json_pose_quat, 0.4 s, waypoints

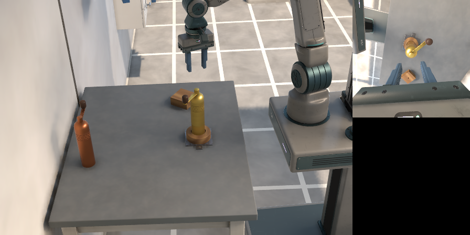R 457 -21 311, 1 -1 -100, 96 30 0, 44. Base. Camera 596 1477 1175, -3 -81 -58, -100 8 -5
{"arm": {"position": [0.457, -0.021, 0.311], "rotation": [0.005, 0.593, 0.805, -0.001], "gripper": 0.044}, "base": [0.000, 0.000, 0.000]}

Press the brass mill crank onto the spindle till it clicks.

{"done": true}
